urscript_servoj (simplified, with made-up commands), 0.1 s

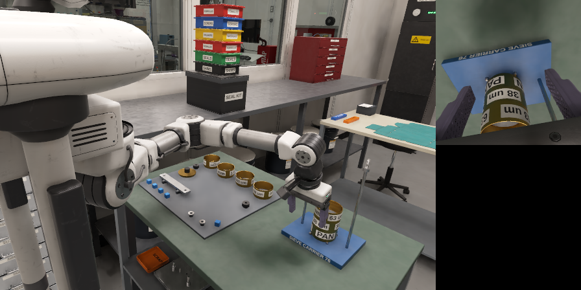R joints -24 89 85 110 105 93 98, 701 -242 962, 26 -1 -97, 5 100 1, 84. Torso joints 672. Base. Camera 8 -515 1440, 69 62 -37, 68 -73 4
servoj([-0.4206, 1.5451, 1.4869, 1.9195, 1.8244, 1.6294, 1.7113])
rq_move(60)
set_torso([0.672])
set_base([0.000, 0.000, 0.0000])

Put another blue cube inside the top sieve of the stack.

servoj([-0.5567, 1.5045, 1.5036, 2.0869, 1.8522, 1.6619, 1.6034])
set_torso([0.681])
